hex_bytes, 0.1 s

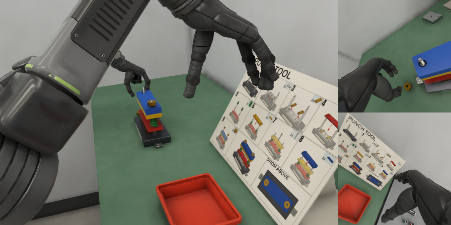R 77 155 445, 0 100 0, 96 0 26, 96, tips 15 -12 123, 21 106 124, 4 106 125, -13 107 122, -28 104 102. L -150 384 1088, 0 100 0, -87 0 -49, 35, tips 16 -24 123, 24 -75 125, 6 -74 124, -10 -40 65, -21 -39 58. Base. Camera 483, -3 40 92, 100 7 0

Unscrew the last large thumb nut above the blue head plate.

8008008008008008000008008008008008008008008008008008008008008008008B382174C8028048A38AF800800800800800800800800800800800800800800800800800800
